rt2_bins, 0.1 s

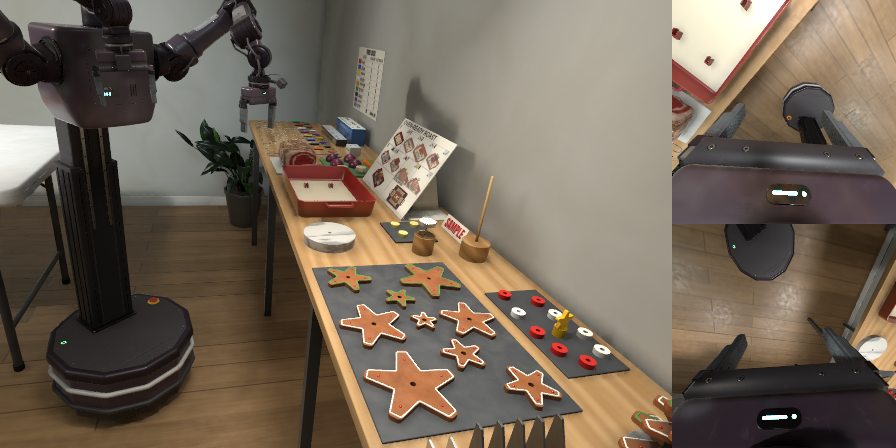R 316 -77 341, 4 7 -100, 43 90 8, 110. L 425 285 255, 0 0 -100, 0 -100 0, 110. Base. Camera 1409 -733 555, -49 77 -40, 82 57 10

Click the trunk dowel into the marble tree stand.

0 131 128 129 131 129 108 0 128 128 128 128 128 128 0 128 128 128
